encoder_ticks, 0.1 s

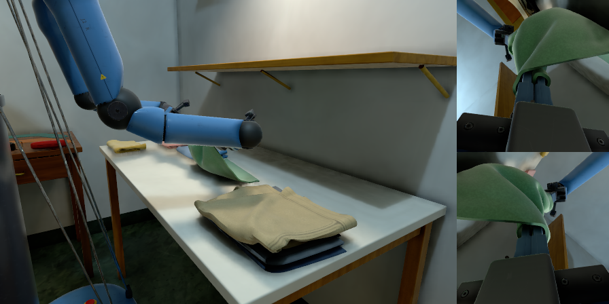R joints 19 10 73 78 -101 121, 491 -128 162, 10 98 -19, -75 20 64, 3. L joints 14 10 73 78 -96 122, 502 98 162, 11 -98 -19, 74 21 -64, 6. Torso joints 746. Base. Camera 16 -956 350, 52 82 -25, 84 -54 0
2260,2160,2883,2930,899,3426,3,2208,2159,2884,2937,954,3441,6,746,0,0,2048

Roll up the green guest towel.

2258,2164,2875,2927,900,3522,1,2206,2162,2881,2933,956,3537,7,746,0,0,2048
